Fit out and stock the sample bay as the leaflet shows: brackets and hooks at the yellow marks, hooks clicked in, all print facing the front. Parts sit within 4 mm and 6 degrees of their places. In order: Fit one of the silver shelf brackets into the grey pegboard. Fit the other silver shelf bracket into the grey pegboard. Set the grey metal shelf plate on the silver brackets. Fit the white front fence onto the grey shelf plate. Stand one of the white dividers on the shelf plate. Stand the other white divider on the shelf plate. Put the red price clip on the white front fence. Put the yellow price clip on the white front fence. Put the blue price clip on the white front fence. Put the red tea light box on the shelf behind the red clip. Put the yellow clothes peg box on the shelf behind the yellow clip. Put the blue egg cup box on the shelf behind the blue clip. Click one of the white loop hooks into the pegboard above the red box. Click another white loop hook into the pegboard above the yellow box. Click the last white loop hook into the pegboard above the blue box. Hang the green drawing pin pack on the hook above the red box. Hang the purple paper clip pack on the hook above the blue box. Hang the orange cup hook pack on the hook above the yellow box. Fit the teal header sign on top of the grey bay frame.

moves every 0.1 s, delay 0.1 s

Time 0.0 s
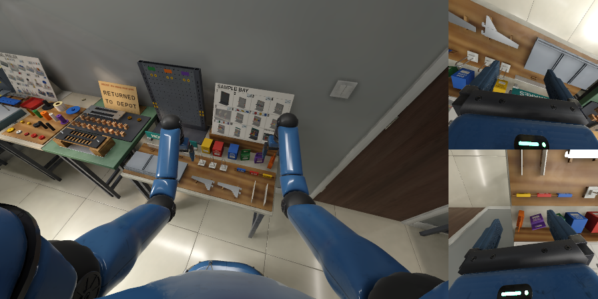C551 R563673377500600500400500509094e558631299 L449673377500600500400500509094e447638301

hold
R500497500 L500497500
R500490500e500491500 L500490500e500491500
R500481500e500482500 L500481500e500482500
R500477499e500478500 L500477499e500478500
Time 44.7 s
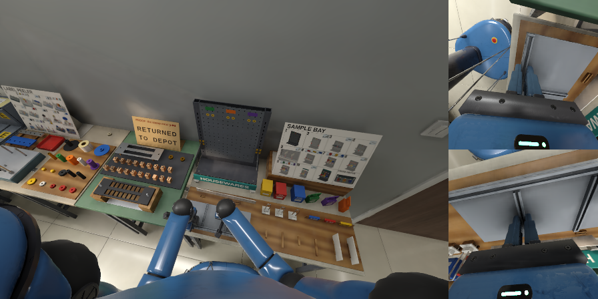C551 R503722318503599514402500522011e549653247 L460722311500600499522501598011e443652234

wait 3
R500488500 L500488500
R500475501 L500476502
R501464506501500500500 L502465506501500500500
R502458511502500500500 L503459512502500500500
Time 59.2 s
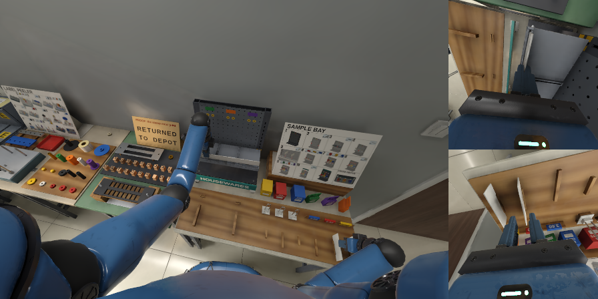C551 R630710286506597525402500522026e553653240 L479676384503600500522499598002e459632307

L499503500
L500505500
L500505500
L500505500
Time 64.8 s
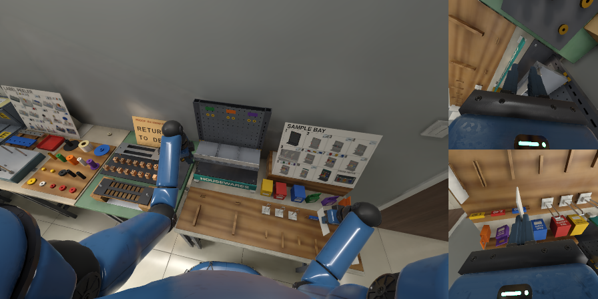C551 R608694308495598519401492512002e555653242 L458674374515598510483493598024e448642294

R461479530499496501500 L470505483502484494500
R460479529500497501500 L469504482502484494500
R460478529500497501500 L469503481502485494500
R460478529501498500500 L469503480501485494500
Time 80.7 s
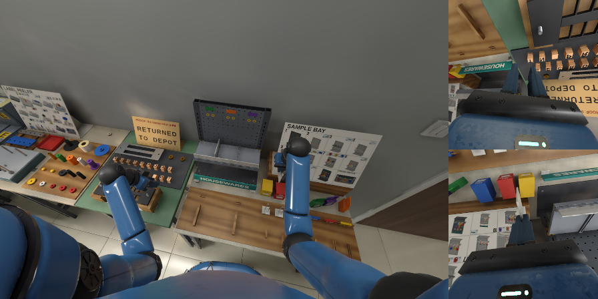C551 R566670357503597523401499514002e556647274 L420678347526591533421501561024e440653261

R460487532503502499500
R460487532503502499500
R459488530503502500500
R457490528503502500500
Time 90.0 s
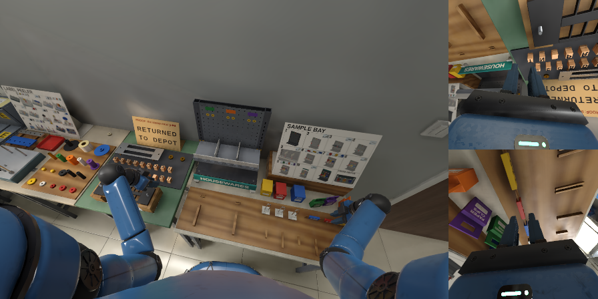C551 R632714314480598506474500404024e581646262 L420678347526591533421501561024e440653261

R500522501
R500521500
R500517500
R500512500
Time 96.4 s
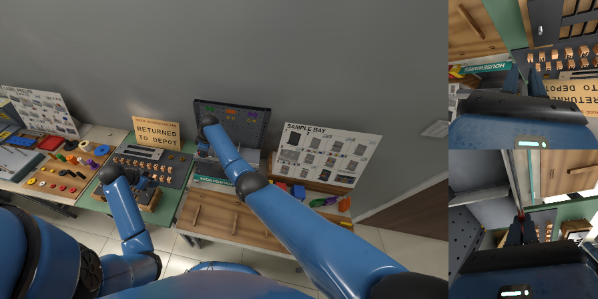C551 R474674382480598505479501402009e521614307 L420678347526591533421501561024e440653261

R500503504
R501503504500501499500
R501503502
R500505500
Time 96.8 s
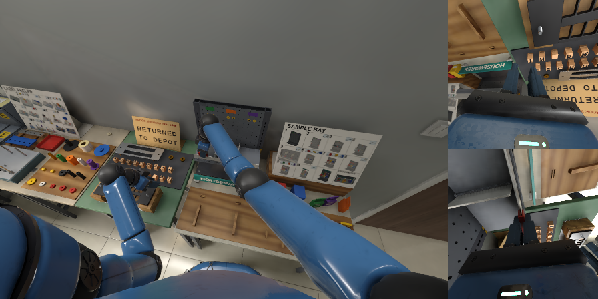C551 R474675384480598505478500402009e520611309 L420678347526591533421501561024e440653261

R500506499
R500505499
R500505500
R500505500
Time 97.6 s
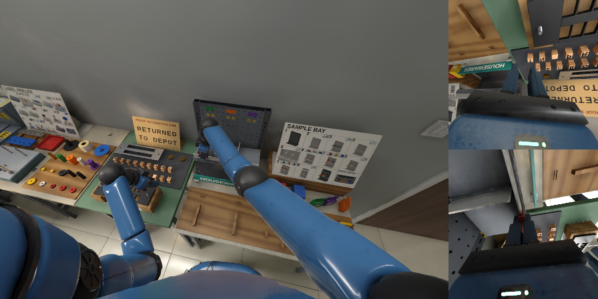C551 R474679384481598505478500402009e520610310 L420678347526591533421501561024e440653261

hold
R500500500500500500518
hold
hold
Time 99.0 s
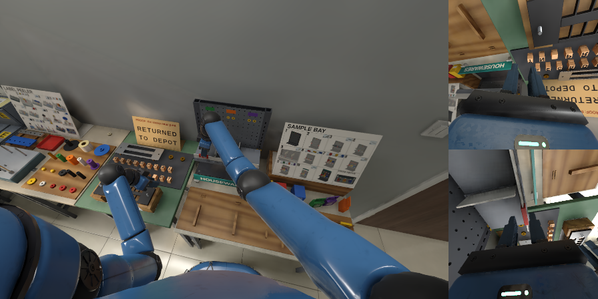C551 R478670385481598506478502403027e522613309 L420678347526591533421501561024e441653261

R550493498503499499500
R554500495503500499500
R554502492503500499500
R553504490503500499500
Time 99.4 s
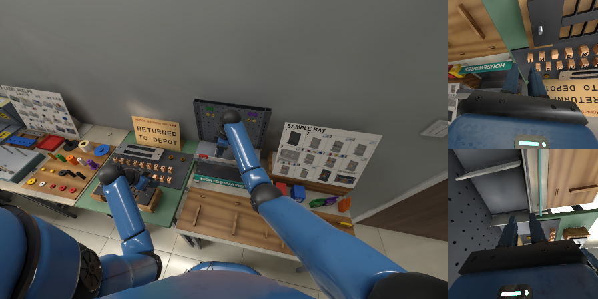C551 R496666383481598510478506403027e532624303 L420678347526591533421501561024e440653261

R552505488503500498500
R552506486502500497500
R552506484502500497500
R551508483502500498500
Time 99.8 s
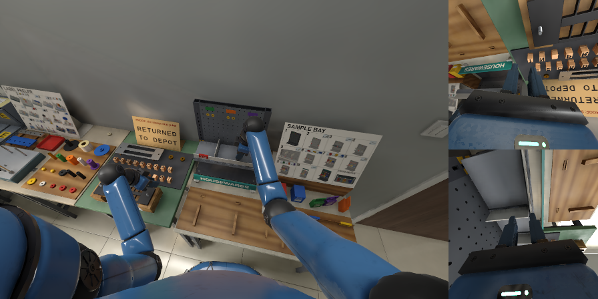C551 R522668377484598515479512403027e543635294 L420678347526591533421501561024e440653261

R550509482501500498500
R550510481501500497500
R550511481500500496500
R549513482
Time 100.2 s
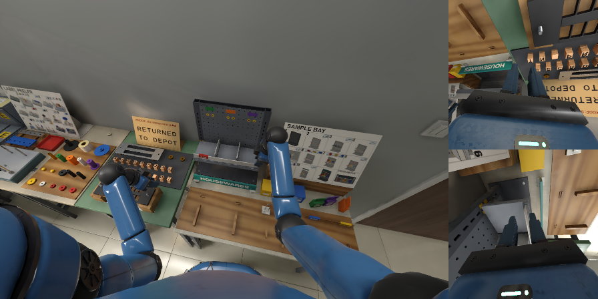C551 R544672369487598517479515403027e552642285 L420678347526591533421501561024e440653261

R548515483499499497500
R548517482499499497500
R548518482499500497500
R547520482498500497500
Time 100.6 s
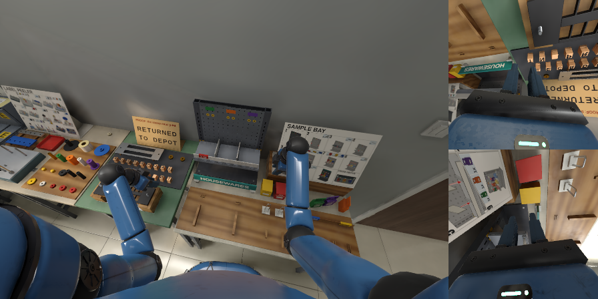C551 R563678361490598516481514403027e558646277 L420678347526591533421501561024e440653261

R546521482498500497500
R546521482498500497500
R545522482497500498500
R545522481497500498500
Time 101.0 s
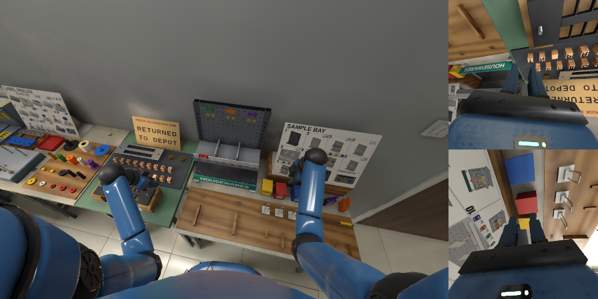C551 R586689352494599513481511402027e563647271 L420678347526591533421501561024e440653261

R545521480497500498500
R544521479497501498500
R544520478498501498500
R544519476498500498500
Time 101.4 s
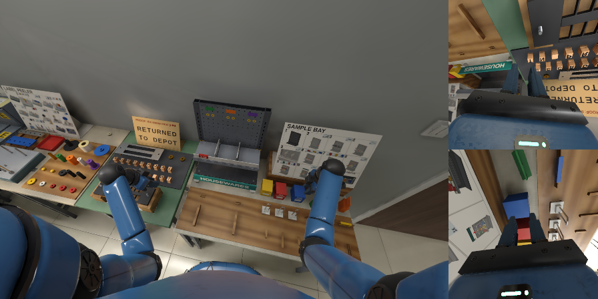C551 R605699343496600508481507402027e569647269 L420678347526591533421501561024e440653261

R545517475498501498500
R544516474498501499500
R543515473497501499500
R543514471497501498500
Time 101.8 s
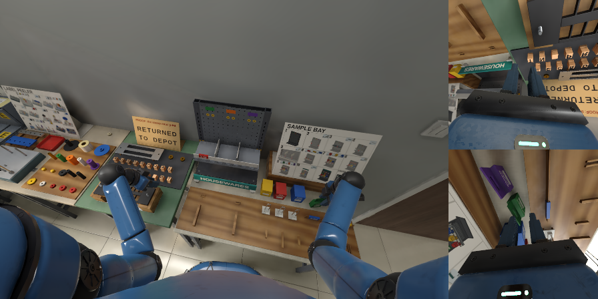C551 R622706333497600506480505402027e575647267 L420678347526591533421501561024e440653261

R542512469498501498500
R540511468498501499500
R537510469498501499500
R527507475
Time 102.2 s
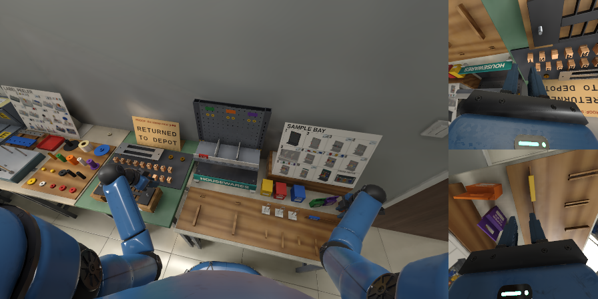C551 R643712318499600502479501402027e582645265 L420678347526591533421501561024e440653261

R517504483499500499500
R510503490
R506501494499501499500
R504500497
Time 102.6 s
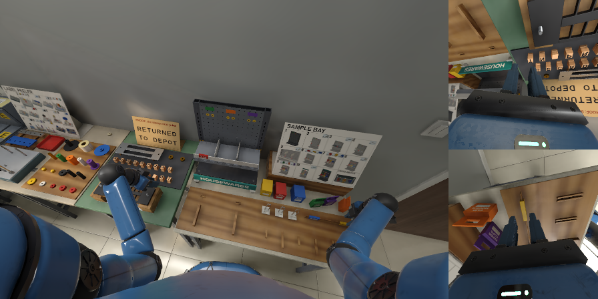C551 R650714311499600500478500402027e586644264 L420678347526591533421501561024e440653261

R502500498
R501500499
R501500499
hold
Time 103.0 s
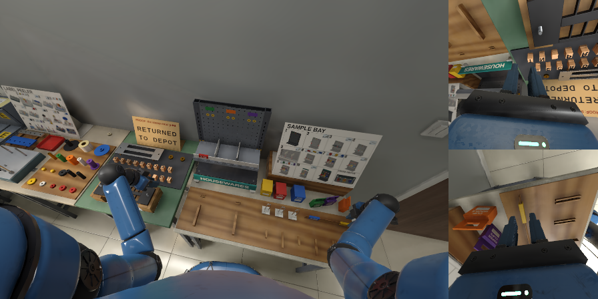C551 R651714310500600500478500403027e586644264 L420678347526591533421501561024e440653261

R500500500
hold
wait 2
R499509500500499500500
R499519500
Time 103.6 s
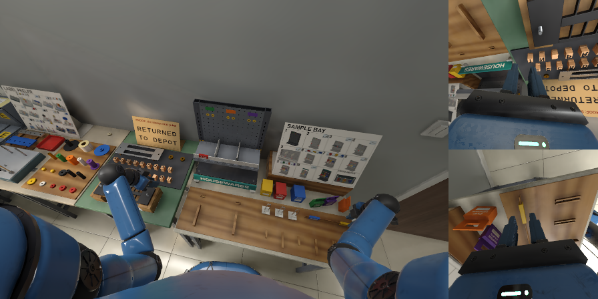C551 R651714310500600500478500403027e587644264 L420678347526591533421501561024e440653261

R500522500
R500521500
R499517499
R500512500
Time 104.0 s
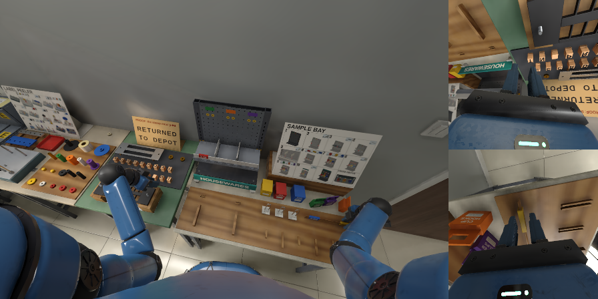C551 R650724310500600500479500402027e588643265 L420678347526591533421501561024e440653261

R500506500
hold
hold
hold
R500500500500500500473
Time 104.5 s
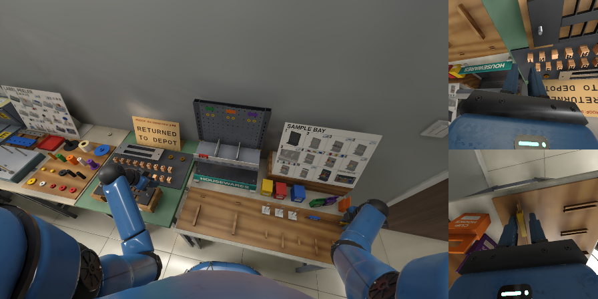C551 R650727310500600500479500402027e589642266 L420678347526591533421501561024e440653261

hold
hold
hold
hold
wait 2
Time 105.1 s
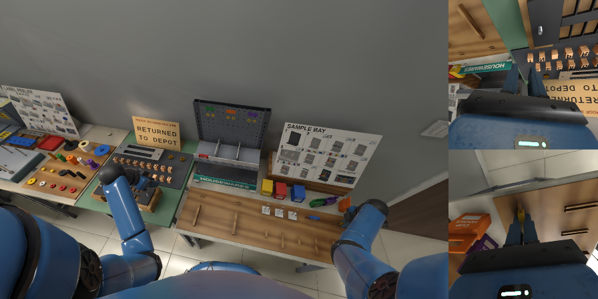C551 R651727310500600500479500402009e589642266 L420678347526591533421501561024e440653261

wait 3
R500489499
R499478499
R492472504
R482472510499499502500
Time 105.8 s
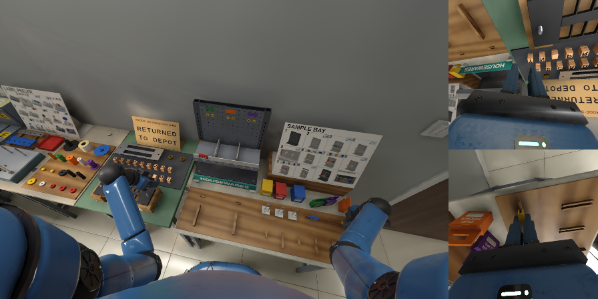C551 R650722310500600500479500402009e587643264 L420678347526591533421501561024e440653261

R471475518499499503500
R463479524499499503500
R458483526498498503500
R457484526498498503500
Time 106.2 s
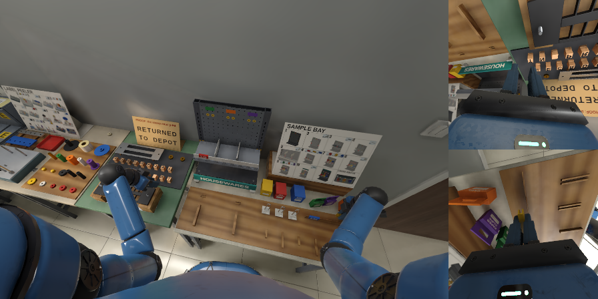C551 R639711317497600499480498402009e581646265 L420678347526591533421501561024e440653262

R457485525499499503500
R457484524499499502500
R457484523499498501500
R457483524499498501500
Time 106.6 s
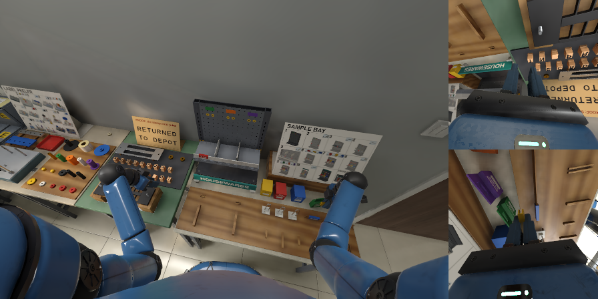C551 R620704328494600496482495402009e575647267 L420678347526591533421501561024e440653261

R458482524500498501500
R460481525501498500500
R461479525502498500500
R461477525502499499500
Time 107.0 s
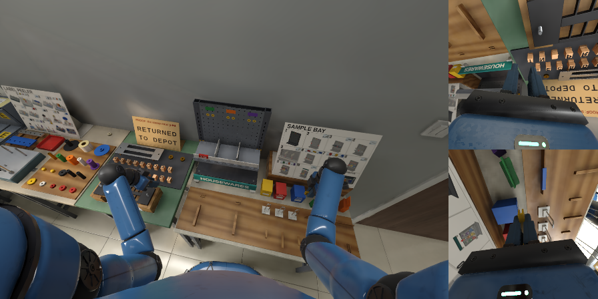C551 R602696339495600496485495401009e569647271 L420678347526591533421501561024e440653261

R462477525503499499500
R462476526504499499500
R462476525504499500500
R462475524504499500500
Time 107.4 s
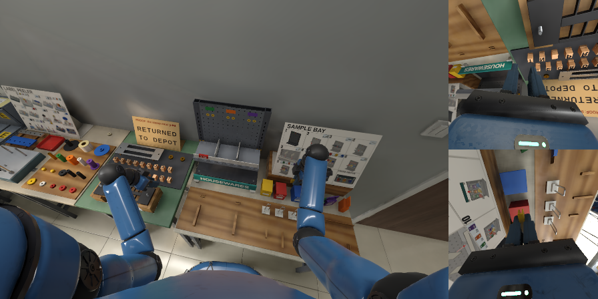C551 R585686351497600500487500401009e565645276 L420678347526591533421501561024e440653261

R462475524504499499500
R461475523505499499500
R460476522505499500500
R459477521505500501500
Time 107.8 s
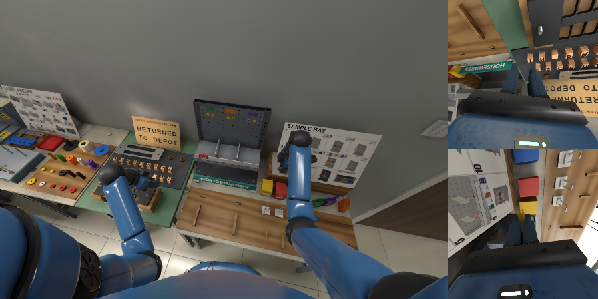C551 R568675362499600507488506401009e559643283 L420678347526591533421501561024e440653261

R458478520504500501500
R456479519504500501500
R454482517503500501500
R453486515502501502500
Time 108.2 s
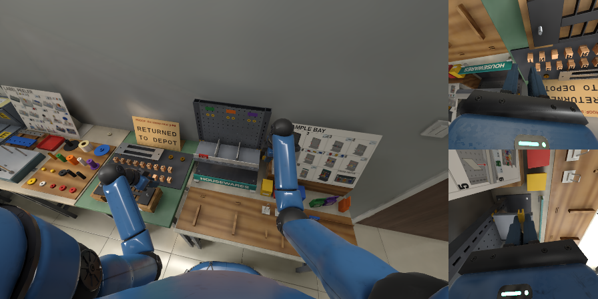C551 R549666371498599513488513401009e552639290 L420678347526591533421501561024e440653261

R452492513501502502500
R451498510499502501500
R451506507497502500500
R452512504495503500500
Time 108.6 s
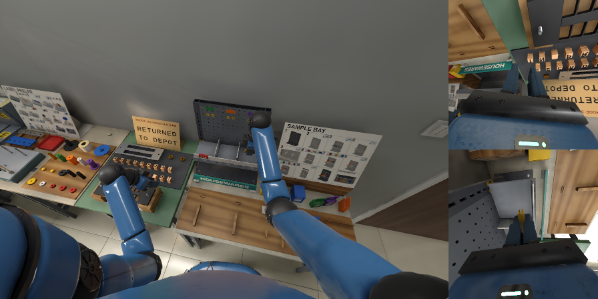C551 R531662377497599514486514402009e543633296 L420678347526591533421501561024e440653261

R455518499494503500500
R460521496494503499500
R471518495495503499500
R482512495496502499500
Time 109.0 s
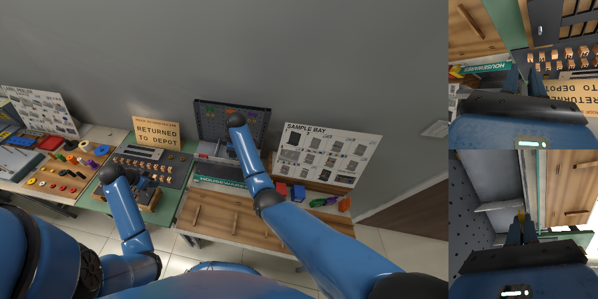C551 R509670378498600505481505402009e534628300 L420678347526591533421501561024e440653261

R490507496
R494505497499500500500
R497503498499501500500
R498501499
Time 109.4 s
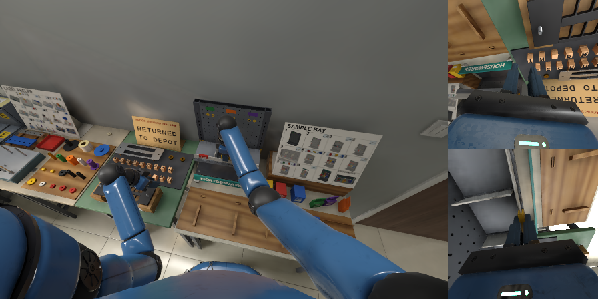C551 R503674376500600501480501402009e531626301 L420678347526591533421501561024e440653261

R498500500
hold
hold
hold
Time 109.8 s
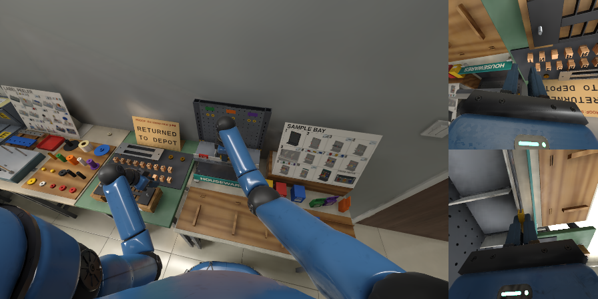C551 R502674376500600501479501402009e530625302 L420678347526591533421501561024e440653261

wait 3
R500501501
R500502503500500499500
R500502504
R500503504
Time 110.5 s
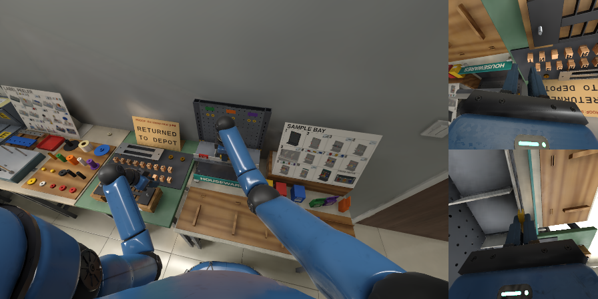C551 R502675377500600501479501402009e530625302 L420678347526591533421501561024e440653261

R501504502
R501505500
R500505500
R500505500
